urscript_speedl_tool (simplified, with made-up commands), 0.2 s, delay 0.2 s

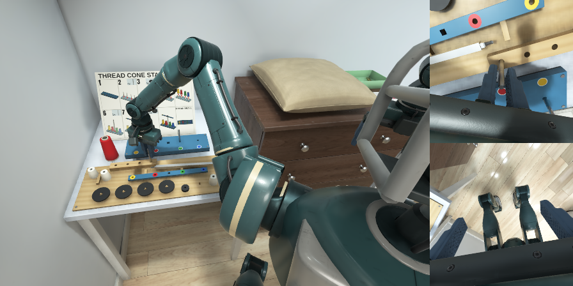R 446 353 400, 0 100 0, 87 0 -50, 110. L -233 585 590, 0 100 0, -94 0 33, 14. Base. Camera 1417, 3 66 75, 100 -4 0

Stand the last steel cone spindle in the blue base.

right: speedl(in_tool([0.000, 0.000, 0.000, 0.00, 0.00, 0.00]), a=5)
right: rq_move(0)
left: speedl(in_tool([0.000, 0.000, 0.000, 0.00, 0.00, 0.00]), a=5)
left: rq_move(255)
set_base([0.000, 0.000, 0.00])
